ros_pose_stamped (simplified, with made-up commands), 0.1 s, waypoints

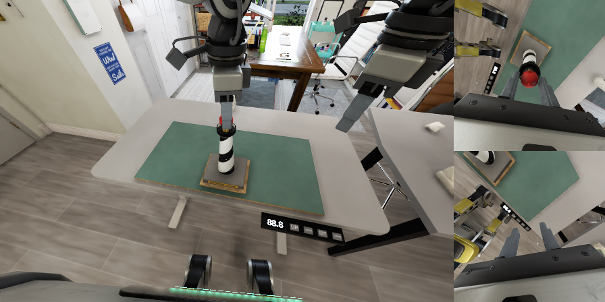R 371 -211 291, 1 0 -100, 80 -61 0, 43. L 413 27 251, 0 0 -100, 99 14 0, 40. Base. Head 4 49. Camera 118 5 469, 65 4 -75, 7 -100 0
right_pose: {position: {x: 0.3712, y: -0.2113, z: 0.2913}, orientation: {x: 0.896, y: 0.444, z: 0.003, w: 0.001}}
right_gripper: {position: 0.0426}
left_pose: {position: {x: 0.4127, y: 0.0274, z: 0.2507}, orientation: {x: -0.655, y: -0.756, z: 0.001, w: 0.000}}
left_gripper: {position: 0.0401}
base: {forward: 0.0000, left: 0.0000, turn_left: 0.000}
head: {pan: 0.068, tilt: 0.855}

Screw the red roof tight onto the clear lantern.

right_pose: {position: {x: 0.3711, y: -0.2110, z: 0.2909}, orientation: {x: 0.896, y: 0.444, z: 0.003, w: 0.001}}
left_pose: {position: {x: 0.4123, y: 0.0274, z: 0.2510}, orientation: {x: -0.659, y: -0.752, z: -0.001, w: -0.002}}
left_gripper: {position: 0.0340}
base: {forward: 0.0003, left: 0.0000, turn_left: 0.000}
head: {pan: 0.069, tilt: 0.853}
